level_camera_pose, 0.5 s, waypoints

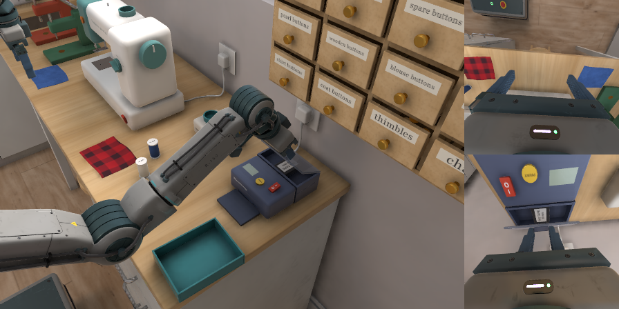R 125 613 669, 42 85 32, -60 0 80, 30. L -589 535 944, 0 100 0, -60 0 80, 110. Camera 729, 0 68 73, 100 0 0
R531653417542585532440500580030 L353634486500600500440500580110

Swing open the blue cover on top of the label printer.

R533649419545583533440500580024
